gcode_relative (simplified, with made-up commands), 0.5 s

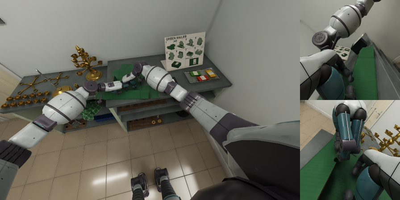R 773 18 2, 4 1 -100, 29 96 2, 27, tips 25 25 133, 25 92 135, 8 54 93. L 709 62 51, 31 -38 -87, -10 90 -43, 14, tips 25 -35 132, 25 -84 135, 9 -54 93. Base. Camera 140 -17 693, 55 -13 -83, -24 -97 0

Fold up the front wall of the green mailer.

T1 G91 G1 X0.4 Y0.2 Z-0.6 A0.0 B0.0 C0.0 S36.2
T1 M100 (thumb) -1.0 0.0 0.0
T1 M100 (index) -0.1 1.2 0.6
T2 G91 G1 X-34.0 Y10.0 Z26.3 A-0.7 B-0.9 C3.3 S36.1
T2 M100 (thumb) -0.2 11.7 -0.8
T2 M100 (index) -0.2 -4.6 0.0
